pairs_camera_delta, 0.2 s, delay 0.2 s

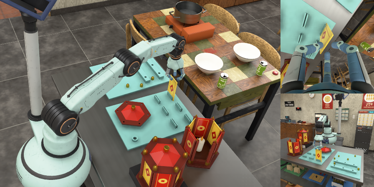R 198 -95 1849, 5 68 73, 90 -35 26, 27, tips 0 -21 147, 19 11 147, -19 11 147. Base. Camera 2186, 8 -72 -69

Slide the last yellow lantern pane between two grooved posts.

position x=-1 y=+19 z=+19 grip=-17 thumb thumb_x=+0 thumb_y=+9 thumb_z=+0 index index_x=-7 index_y=-5 index_z=+0 middle middle_x=+8 middle_y=-5 middle_z=+0 | base forward=+0 left=+0 turn_left=+0.0
